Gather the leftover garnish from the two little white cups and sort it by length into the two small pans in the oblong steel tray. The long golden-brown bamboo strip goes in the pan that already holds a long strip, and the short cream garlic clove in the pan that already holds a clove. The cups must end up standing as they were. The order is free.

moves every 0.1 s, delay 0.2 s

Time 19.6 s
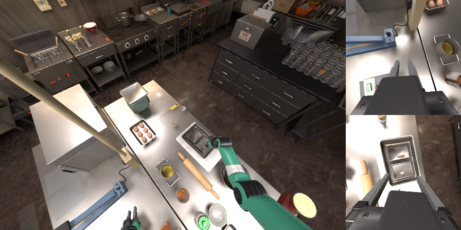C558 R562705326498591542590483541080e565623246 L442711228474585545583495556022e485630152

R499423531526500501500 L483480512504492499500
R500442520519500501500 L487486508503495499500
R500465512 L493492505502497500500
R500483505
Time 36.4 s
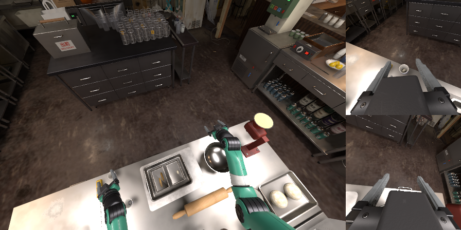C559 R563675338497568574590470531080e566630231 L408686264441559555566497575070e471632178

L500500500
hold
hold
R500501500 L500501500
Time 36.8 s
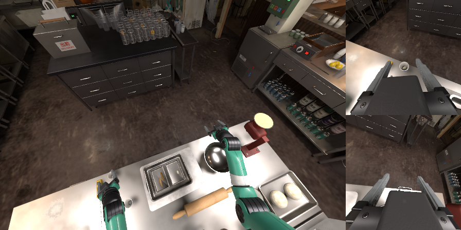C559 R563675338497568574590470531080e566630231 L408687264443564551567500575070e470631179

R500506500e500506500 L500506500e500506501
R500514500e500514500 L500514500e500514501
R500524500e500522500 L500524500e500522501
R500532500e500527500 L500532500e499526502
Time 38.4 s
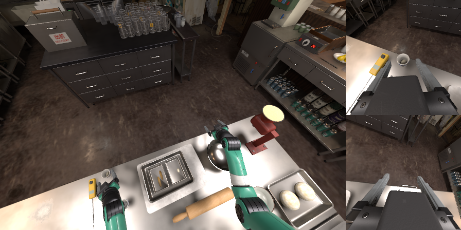C558 R562673343497568574590470532080e566627237 L408684268443564551566500575070e470629185

L480529515498504498500
L477533519498504499500
L480531517
L485525514499502499500
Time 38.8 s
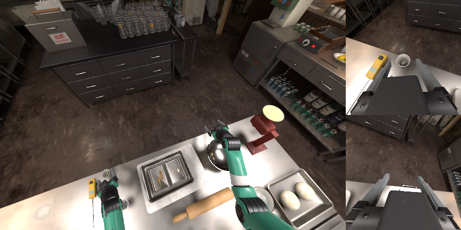C558 R562673343497568574590470532080e566627237 L405689271445566551568500573070e467627189

L492516509
hold
L499503502
hold
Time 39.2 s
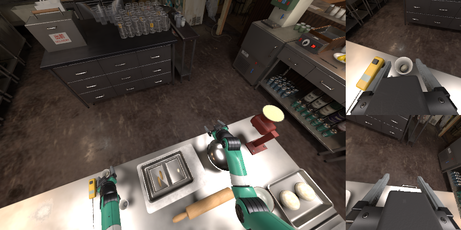C558 R562673343497568574590470532080e566627237 L399697275446567552570500572070e459622200

hold
hold
L500500500500500500492
hold
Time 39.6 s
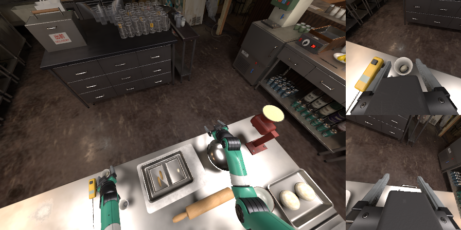C558 R562673343497568574590470532080e566627237 L399698276447567552570500572070e458621202

L500500500500500500492
L500500500500500500492
L500500500500500500492
L500500500500500500492
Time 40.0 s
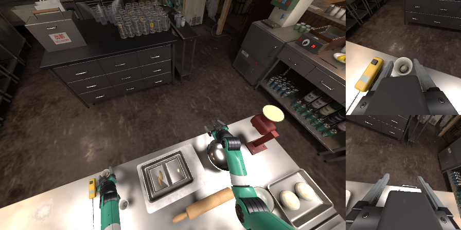C558 R562673343497568574590470532080e566627237 L399698276447567552570500572054e458621202

L500500500500500500492
hold
hold
L500500500500500500492
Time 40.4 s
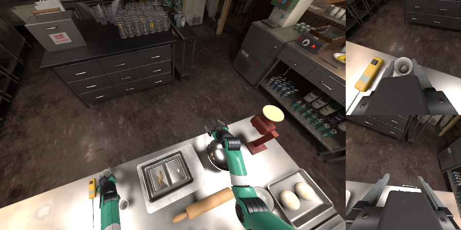C558 R562673343497568574590470532080e566627237 L399698276447567552570500572047e458621202

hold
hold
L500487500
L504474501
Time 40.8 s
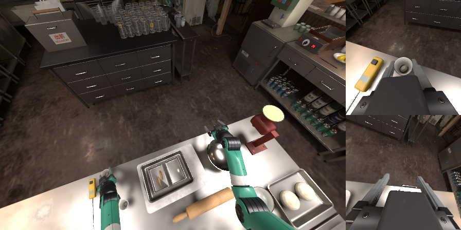C558 R562673343497568574590470532080e566627237 L399698276447567552570500572047e458621202

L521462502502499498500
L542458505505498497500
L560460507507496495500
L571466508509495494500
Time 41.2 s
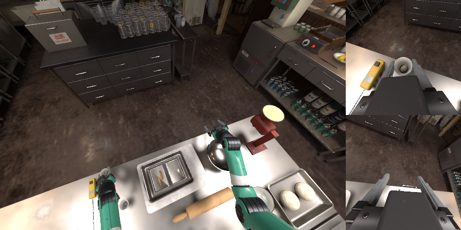C558 R562673343497568574590470532080e566627237 L401690276447567552569499572048e461624197

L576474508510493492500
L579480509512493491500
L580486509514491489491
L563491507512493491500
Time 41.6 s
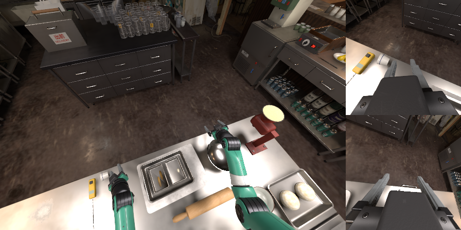C558 R562673343497568574590470532080e566627237 L420681278448566554566490575039e471628188

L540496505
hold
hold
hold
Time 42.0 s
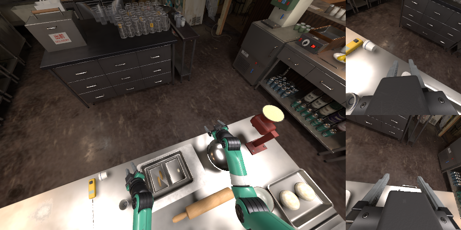C558 R562673343497568574590470532080e566627237 L441677281450564558558475578030e476629185

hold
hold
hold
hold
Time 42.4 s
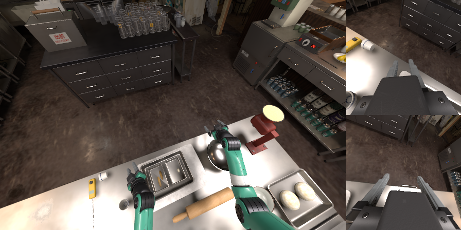C558 R562673343497568574590470532080e566627237 L442677281450564559558474577030e477629185

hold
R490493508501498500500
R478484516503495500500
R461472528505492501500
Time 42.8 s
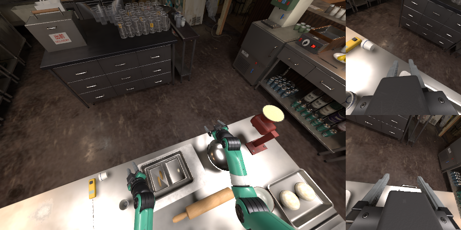C558 R562673343497568574590470532080e566627237 L442677281450564559558474577030e477629185

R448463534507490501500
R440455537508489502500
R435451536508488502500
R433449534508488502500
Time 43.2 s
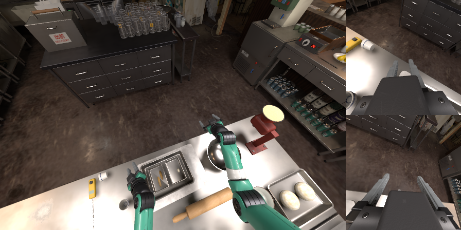C558 R550665351490564577587469537080e564625242 L442677281450564559558474577030e477629185

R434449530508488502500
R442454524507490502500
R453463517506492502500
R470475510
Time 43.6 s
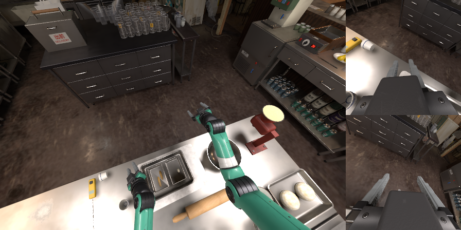C558 R530650362480557580583467545080e558620252 L442677281450564559558474577030e477629185

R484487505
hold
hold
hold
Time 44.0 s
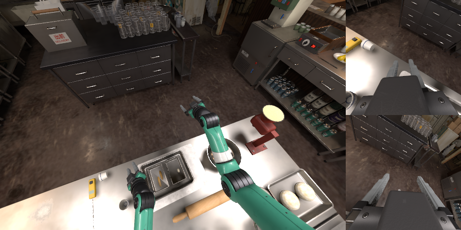C558 R521642365475553581581466548080e554616257 L442677281450564559558474577030e477629185

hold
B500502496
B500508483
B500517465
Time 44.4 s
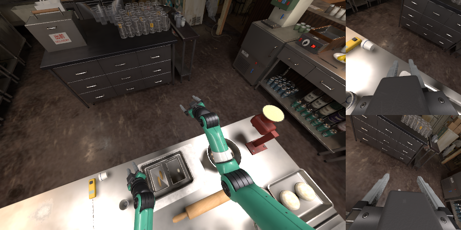C558 R520642365475553581581466548080e554616257 L442677281450564559558474577030e477629185

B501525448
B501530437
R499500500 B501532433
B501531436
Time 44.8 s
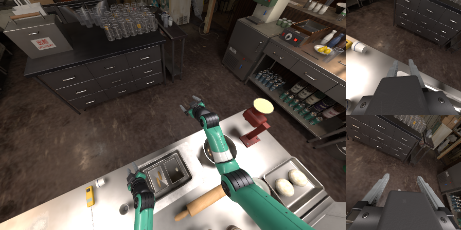C558 R523642364476553581582466546080e554616257 L442677282451564560559474576030e477629185

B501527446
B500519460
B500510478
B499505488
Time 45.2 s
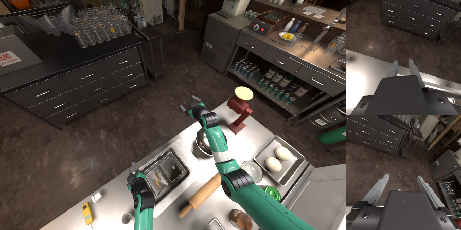C558 R522644356476553581582466546080e554619249 L442680274451564560559474576030e476632177

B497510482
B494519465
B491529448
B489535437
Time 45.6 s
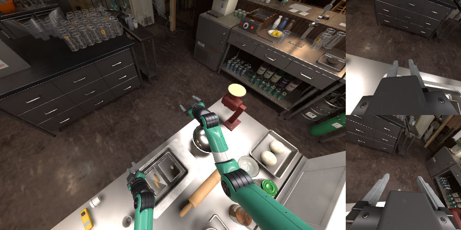C558 R521644357475553581581466547080e553619249 L442680274450564559558474577030e476632177

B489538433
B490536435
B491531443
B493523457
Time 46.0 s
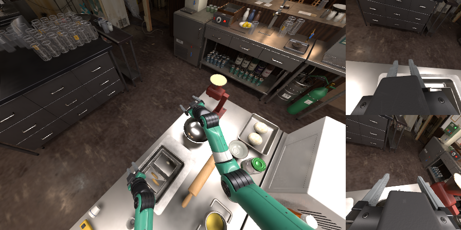C559 R522642361477553581582466546080e552616254 L441678279452564560560474576030e475629182

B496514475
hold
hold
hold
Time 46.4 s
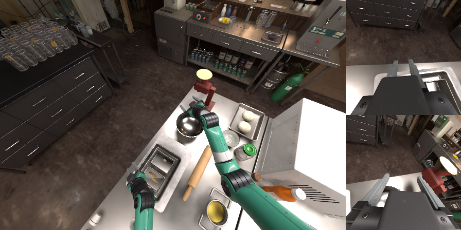C559 R522644361474553581581466548080e556618254 L444680277450564559558474577030e479632181

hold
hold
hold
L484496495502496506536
